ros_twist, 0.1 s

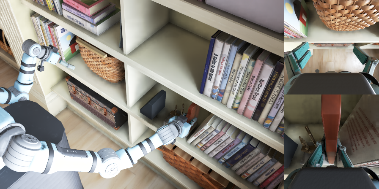R 676 -450 697, 88 0 -47, 0 -100 0, 19. L 536 211 752, 61 0 -79, 0 -100 0, 120. Camera -68 -784 1761, 51 42 -75, 63 -77 0

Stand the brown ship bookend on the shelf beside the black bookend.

right_twist: {linear: {x: -0.013, y: 0.001, z: 0.010}, angular: {x: 0.00, y: 0.00, z: 0.00}}
right_gripper: {position: 0.032}
left_twist: {linear: {x: 0.000, y: -0.001, z: 0.000}, angular: {x: 0.00, y: 0.00, z: 0.00}}
left_gripper: {position: 0.120}
